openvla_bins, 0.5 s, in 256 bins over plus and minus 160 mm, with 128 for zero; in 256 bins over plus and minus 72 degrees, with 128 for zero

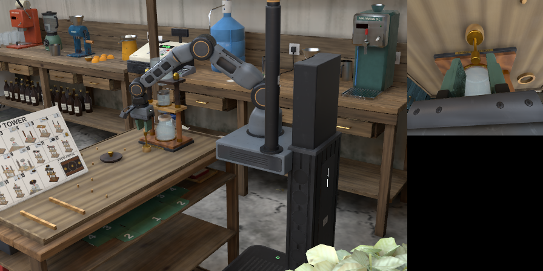R -263 -37 2176, 9 90 42, -84 -16 52, 34. Base. Camera 833, -4 -94 -34

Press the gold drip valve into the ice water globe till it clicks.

131 150 139 128 128 128 93 128 128 128
